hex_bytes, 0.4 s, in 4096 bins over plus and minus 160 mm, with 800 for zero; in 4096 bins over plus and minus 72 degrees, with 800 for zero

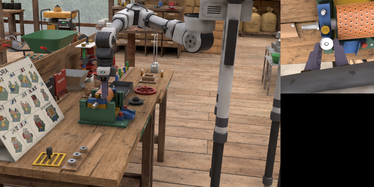R -135 463 1447, 1 100 0, 6 0 100, 25. Base. Camera 1399, 1 30 95, 100 -2 0

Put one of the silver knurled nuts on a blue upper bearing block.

8107D57E9809806D57FFE800800800
